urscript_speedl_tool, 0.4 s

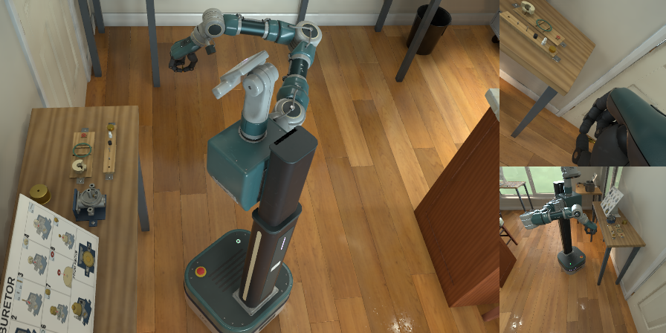R -124 1192 1261, 0 100 -1, -99 0 -15, 0, tips 17 38 106, 19 53 108, 7 45 64, -10 42 57, -22 41 52. Base. Camera 2193, 8 81 59, 100 -9 0

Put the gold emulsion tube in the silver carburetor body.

speedl(in_tool([0.000, 0.000, 0.000, 0.00, 0.00, 0.00]), a=5)
rq_move(255)
set_thumb([0.000, 0.000, 0.000])
set_index([0.000, 0.000, 0.000])
set_middle([0.000, 0.000, 0.000])
set_ring([0.000, 0.000, 0.000])
set_little([0.000, 0.000, 0.000])
set_base([0.000, 0.000, 0.642])
